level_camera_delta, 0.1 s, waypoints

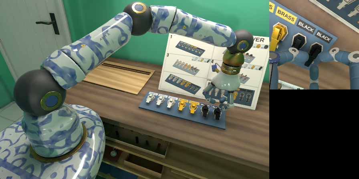R 323 441 527, 0 100 0, 92 0 -39, 24, tips 0 -20 133, 17 10 133, -17 10 133. Base. Camera 496, -1 57 82, 100 2 0

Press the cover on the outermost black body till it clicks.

R496463503500500500507t500495500i505503500m495503500 B500499500
